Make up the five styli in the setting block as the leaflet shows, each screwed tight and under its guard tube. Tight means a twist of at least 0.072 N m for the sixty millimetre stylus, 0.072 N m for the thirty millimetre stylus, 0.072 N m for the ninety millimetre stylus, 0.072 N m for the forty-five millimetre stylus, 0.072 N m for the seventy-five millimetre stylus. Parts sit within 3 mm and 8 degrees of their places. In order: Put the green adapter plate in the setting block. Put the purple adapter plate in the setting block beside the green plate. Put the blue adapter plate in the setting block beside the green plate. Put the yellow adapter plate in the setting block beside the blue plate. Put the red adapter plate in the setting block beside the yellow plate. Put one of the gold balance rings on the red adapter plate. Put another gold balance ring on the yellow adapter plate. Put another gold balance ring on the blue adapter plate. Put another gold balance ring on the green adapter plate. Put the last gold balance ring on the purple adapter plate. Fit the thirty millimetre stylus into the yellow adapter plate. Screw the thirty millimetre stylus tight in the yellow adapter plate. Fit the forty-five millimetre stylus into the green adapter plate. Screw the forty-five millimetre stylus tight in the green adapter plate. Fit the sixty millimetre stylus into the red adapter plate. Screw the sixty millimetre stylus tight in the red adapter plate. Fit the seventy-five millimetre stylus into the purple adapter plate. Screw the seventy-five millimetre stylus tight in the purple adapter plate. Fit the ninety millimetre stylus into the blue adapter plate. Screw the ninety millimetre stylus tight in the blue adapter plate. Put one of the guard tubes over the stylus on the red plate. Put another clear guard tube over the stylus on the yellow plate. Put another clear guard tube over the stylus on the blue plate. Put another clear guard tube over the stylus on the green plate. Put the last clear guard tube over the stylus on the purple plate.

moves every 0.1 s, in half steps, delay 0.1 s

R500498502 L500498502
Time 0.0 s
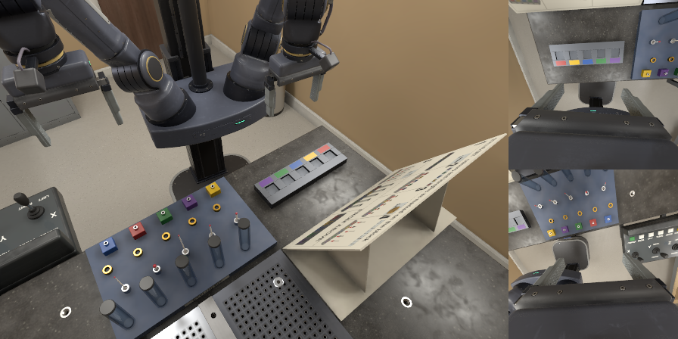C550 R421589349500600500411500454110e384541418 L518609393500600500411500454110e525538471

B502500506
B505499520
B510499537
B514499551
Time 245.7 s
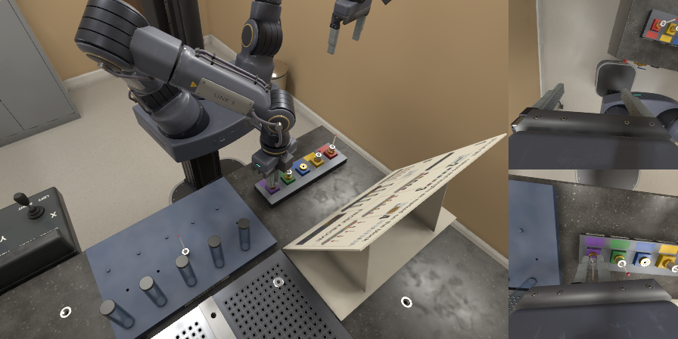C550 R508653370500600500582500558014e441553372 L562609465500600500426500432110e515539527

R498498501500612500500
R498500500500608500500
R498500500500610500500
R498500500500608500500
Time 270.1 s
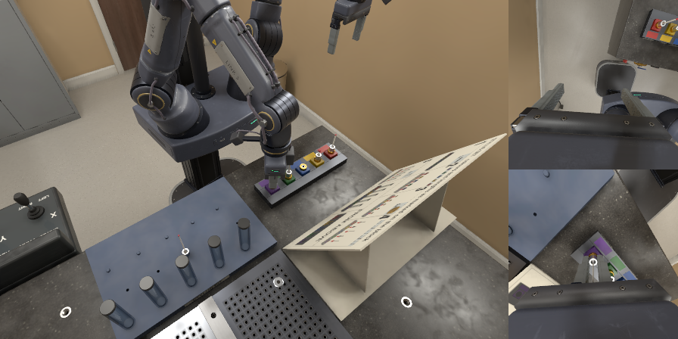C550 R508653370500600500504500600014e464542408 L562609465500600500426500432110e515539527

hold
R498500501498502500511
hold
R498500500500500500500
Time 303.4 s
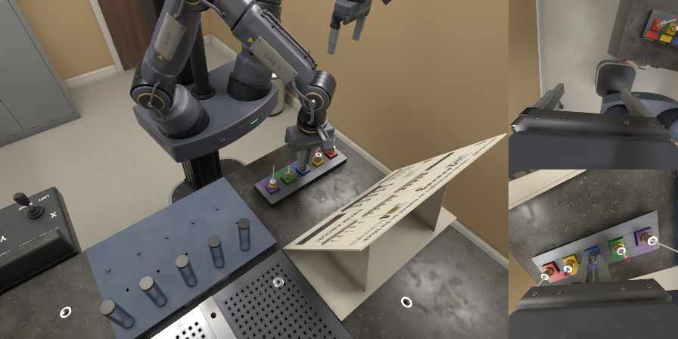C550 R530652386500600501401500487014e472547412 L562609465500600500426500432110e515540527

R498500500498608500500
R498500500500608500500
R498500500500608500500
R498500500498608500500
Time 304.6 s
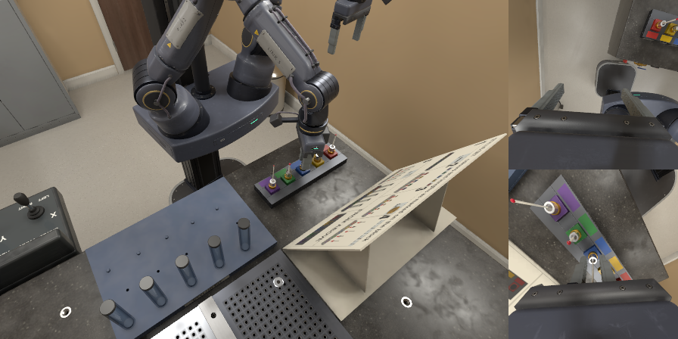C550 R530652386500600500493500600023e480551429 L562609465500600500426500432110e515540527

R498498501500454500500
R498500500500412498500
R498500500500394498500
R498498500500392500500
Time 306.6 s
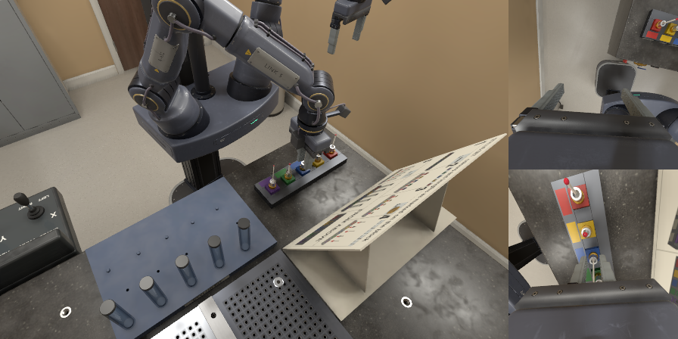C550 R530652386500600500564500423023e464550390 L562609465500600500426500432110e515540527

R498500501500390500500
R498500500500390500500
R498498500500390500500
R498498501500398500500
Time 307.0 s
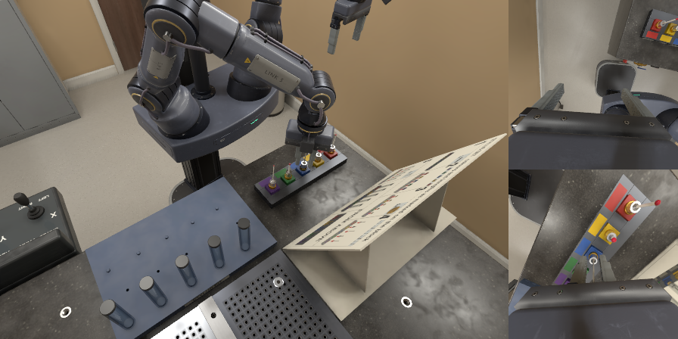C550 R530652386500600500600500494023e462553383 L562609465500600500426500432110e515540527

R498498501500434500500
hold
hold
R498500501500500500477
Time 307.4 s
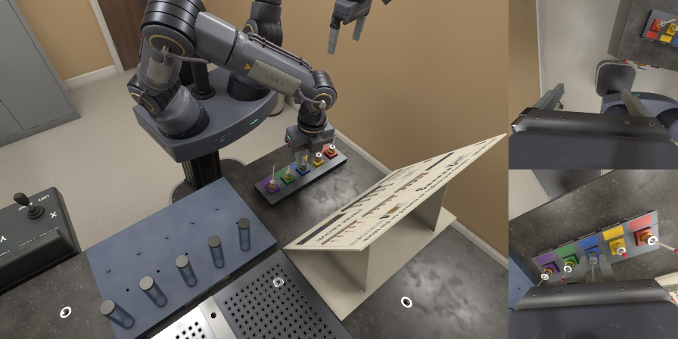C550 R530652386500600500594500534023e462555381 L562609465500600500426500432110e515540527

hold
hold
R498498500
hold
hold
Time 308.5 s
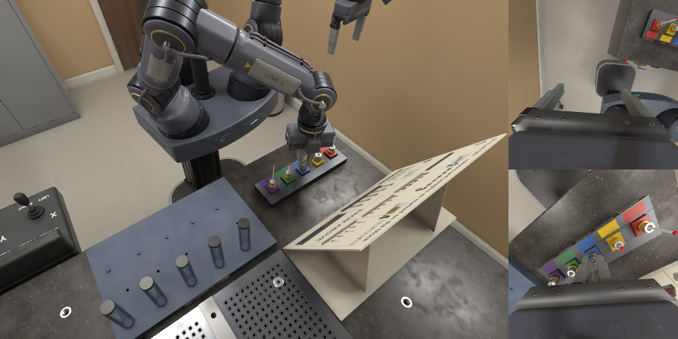C550 R530652386500600500600500493014e463553385 L562609465500600500426500432110e515540527

R498498501500602500500e510484535
R498498500500600500500
R498498500500602500500
R498498500500602500500
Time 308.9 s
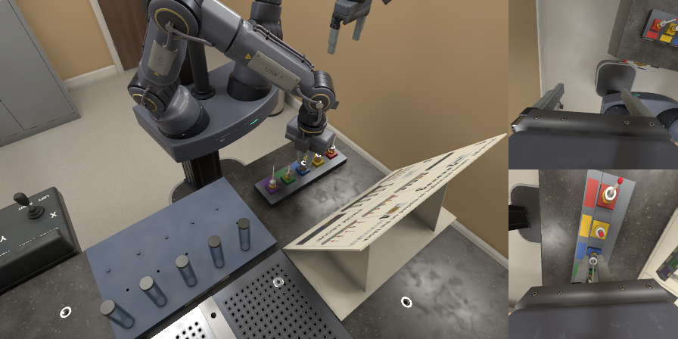C550 R530652386500600500567500426014e465550392 L562609465500600500426500432110e515540527

R498498501500600500500
R498500501500602500500
R498500501500602500500
R498498500500602500500
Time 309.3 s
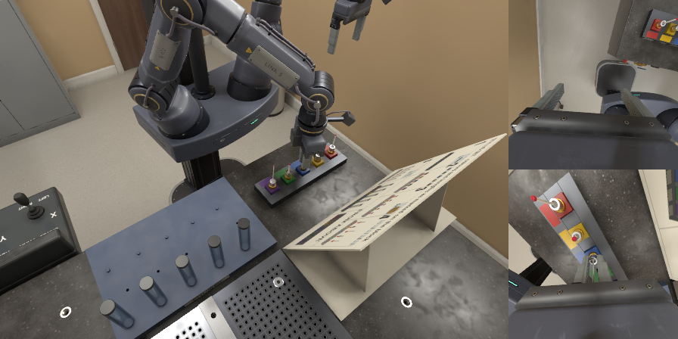C550 R530652386500600500497500400014e467548398 L562609465500600500426500432110e515540527

R498498500500602500500
R498500501500602500500
R498500501498600500500
R498498501500602500500
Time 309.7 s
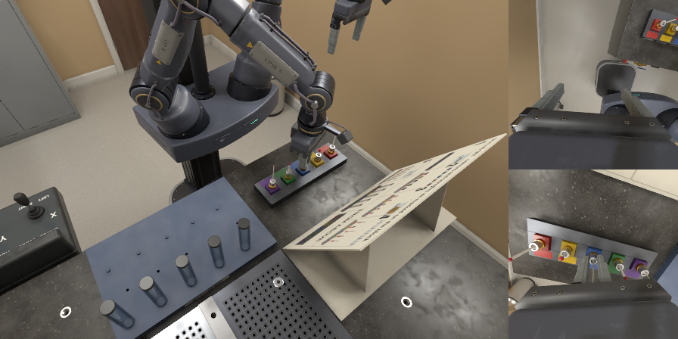C550 R530652386500600500428500430014e470547406 L562609465500600500426500432110e515540527

R498500501500600500500
R498500500500602500500
R498500501500600500500
R498500501500602500500
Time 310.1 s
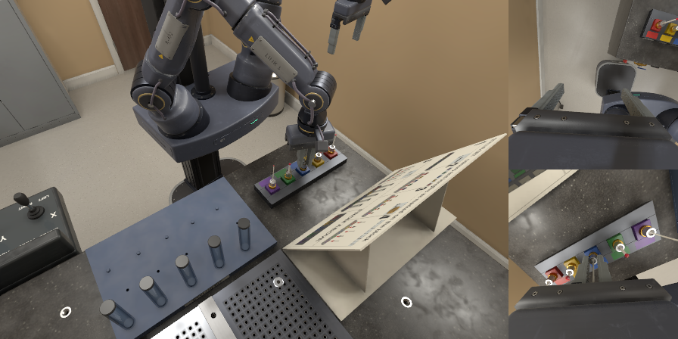C550 R530652386500600500400500499014e473547413 L562609465500600500426500432110e515540527

R498500501500600500500e520506544
R498500500500602500500
R498500500498600500500
R496500499498600500500
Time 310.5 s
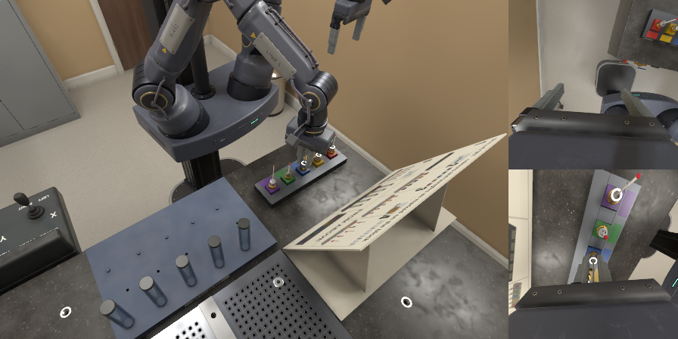C550 R530652386500600500427500568015e477548422 L562609465500600500426500432110e515539527

R496500499500584500500
R498500500500566500500
R498500500500548500500
R498500500499534498500
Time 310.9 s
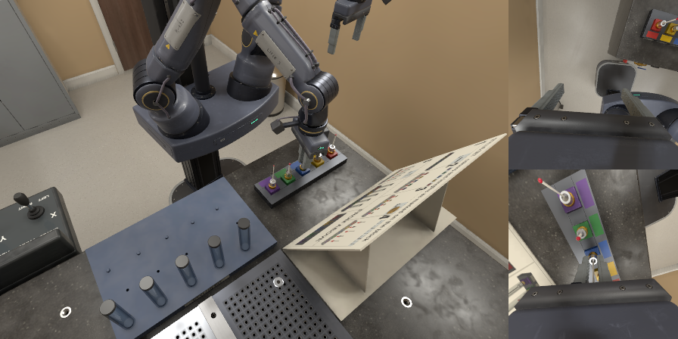C550 R530652386500600500476500597014e480550428 L562609465500600500426500432110e515539527

R498500500500524500500
R498500501500516500500
hold
hold
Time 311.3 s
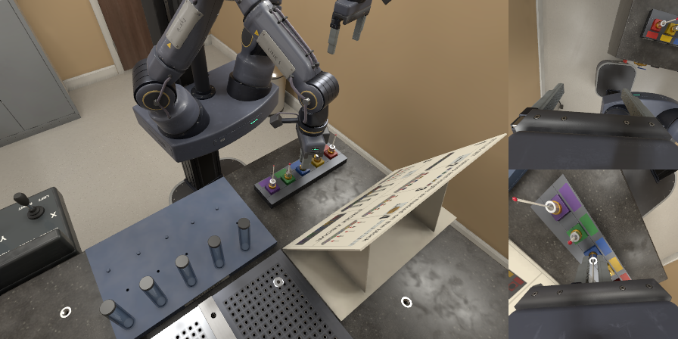C550 R530652386500600500492500600014e480551429 L562609465500600500426500432110e515539527

R496500499500516500500
R496500499500530500500
R498498501500528500500
R498498500500518500500
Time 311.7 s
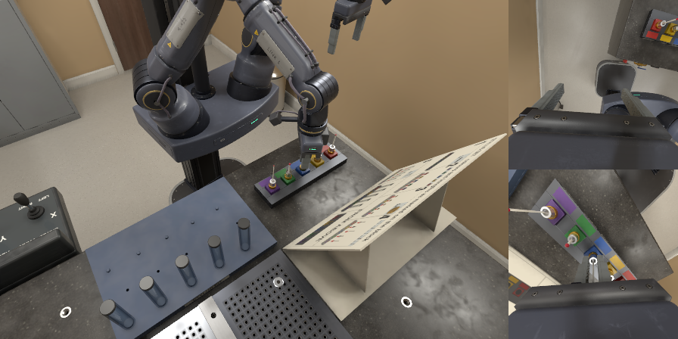C550 R530652386500600500506500600014e481552431 L562609465500600500426500432110e515540527

R498500500500510500500
hold
hold
hold
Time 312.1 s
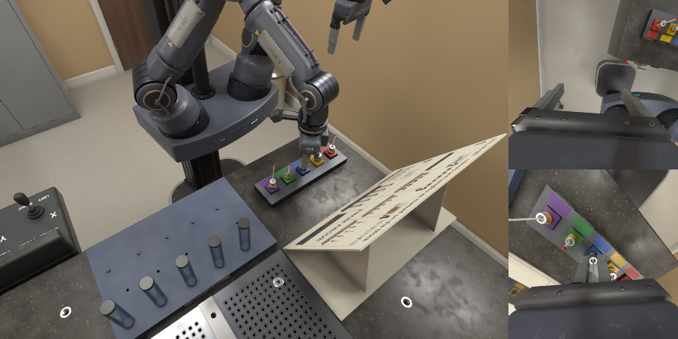C550 R530652386500600500512500599014e481552431 L562609465500600500426500432110e515539527

hold
R498498501500500500511
hold
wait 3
R496500499
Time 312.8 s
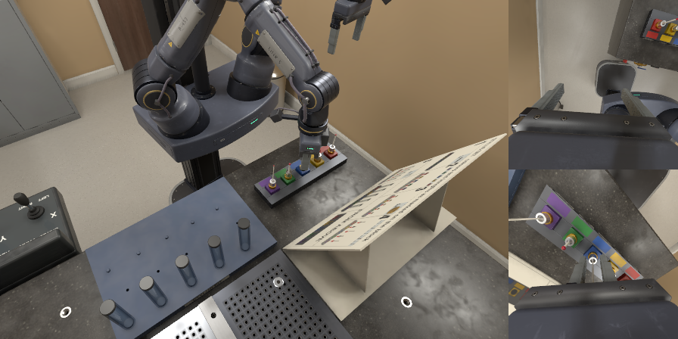C550 R530652386499600500512500599025e481552431 L562609465500600500426500432110e515540527

R496494499500492498500
R498486500500476498500
R498474500500466500500
R498462500500464500500
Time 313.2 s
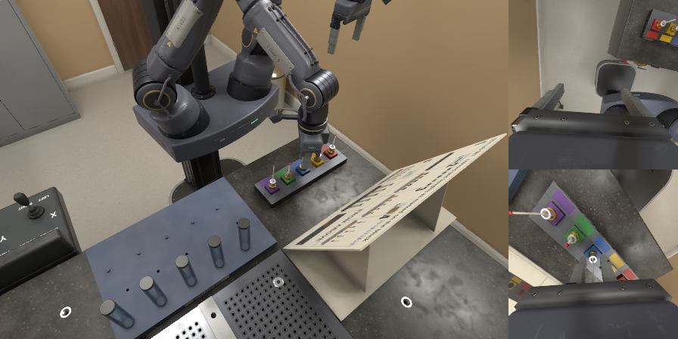C550 R530649386500600500497500600025e479550430 L562609465500600500426500432110e515540527

R496450499500462500500
R498440501500462500500
R498438501500462500500
R498434500500462500500
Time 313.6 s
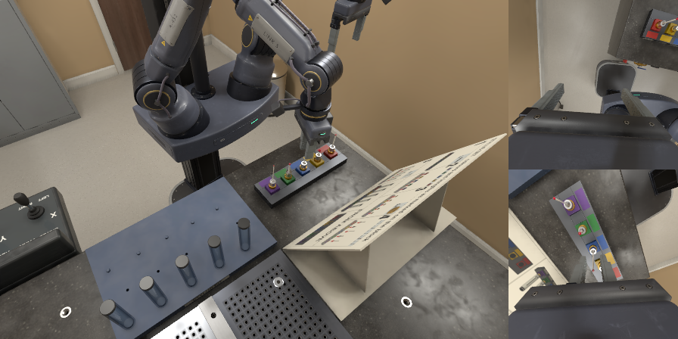C550 R530637386500600500468500595025e472545428 L562609465500600500426500432110e515540527

R495436497500462500514
R490436489500462500500
R482446479500464500500
R472456464500462500500
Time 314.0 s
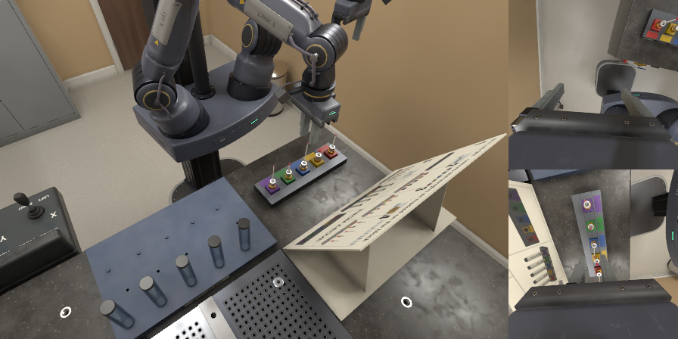C550 R528624384500600500443500582028e465541424 L562609465500600500426500432110e515539527

R466470454500462500500
R463482450500464500500
R462492447500462500500
R460498447500462500500
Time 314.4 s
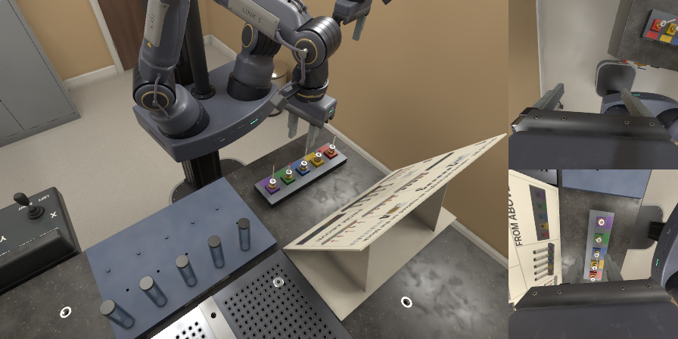C550 R521620373500600500422500562039e459539417 L562609465500600500426500432110e515539527

R460500447500462500500
R462502447500462500500
R462504447500462500500
R462506447500462500500
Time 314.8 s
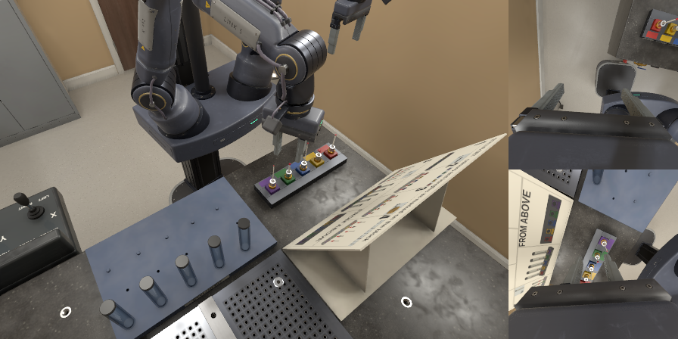C550 R513621361500600500407500537039e455539409 L562609465500600500426500432110e515540527

R462504447498464500500
R462504447498464500500
R460504445500462500500
R460504445500462500500
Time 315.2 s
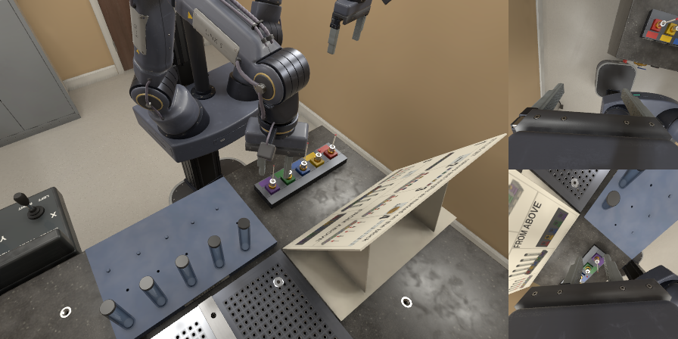C550 R504622349500600500400500509039e451539402 L562609465500600500426500432110e515540527

R464506448500462500500
R462506447500462500500e496508474
R463508450500462500500
R463510450498462500500
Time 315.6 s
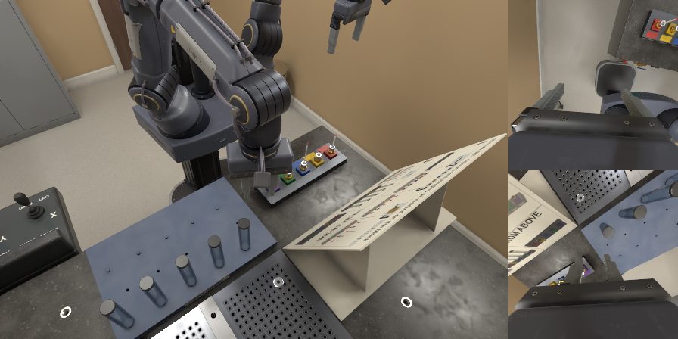C550 R496623338500600501402500480039e450541396 L562609465500600500426500432110e515539527

R468514455498462500500
R474516465500462500500
R483518477500464500500
R490516489498464500500
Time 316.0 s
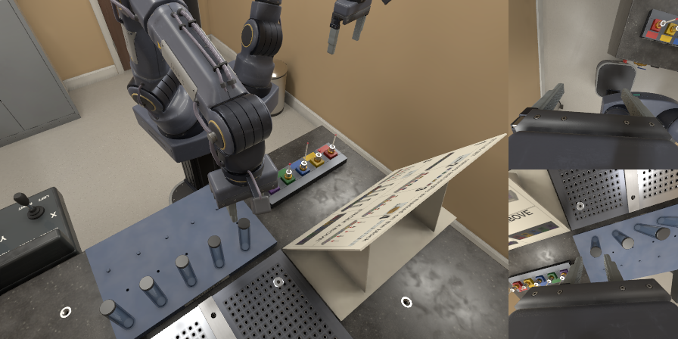C550 R491627329500600500412501453039e448543390 L562609465500600500426500432110e515539527

R494512499500472500500
R498506501500486500500
hold
hold
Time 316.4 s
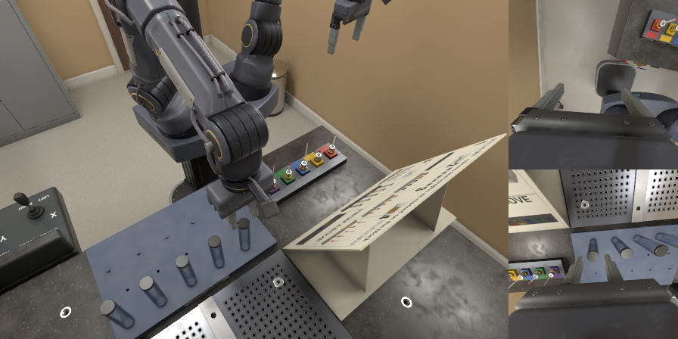C550 R491629329500600500419500442039e448544389 L562609465500600500426500432110e515539527

R498500501
hold
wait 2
R500518502
R500538502
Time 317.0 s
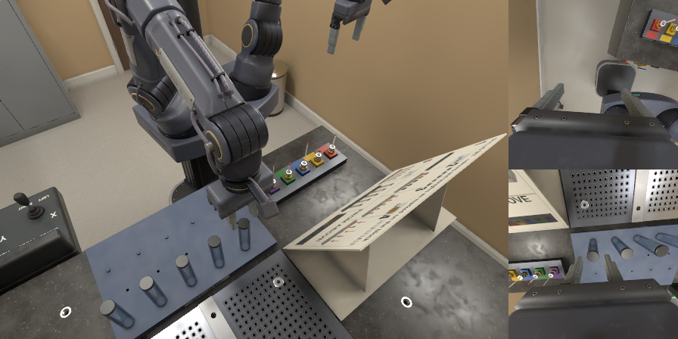C550 R491631329500600500419500442039e448544389 L562609465500600500426500432110e515539527

R500544502
R498536501
R498520501
hold
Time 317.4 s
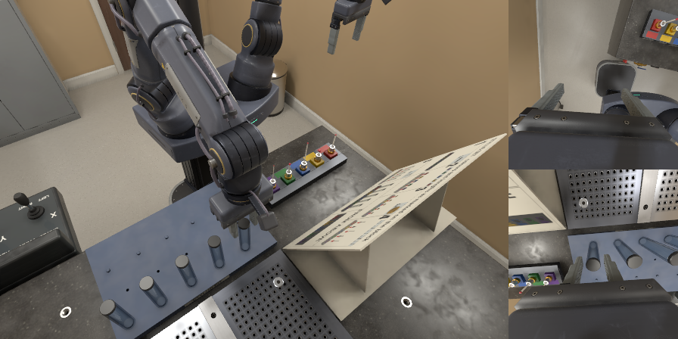C550 R491639329500600500419500442039e450546387 L562609465500600500426500432110e515539527

hold
R498498500500500500461
hold
hold
hold
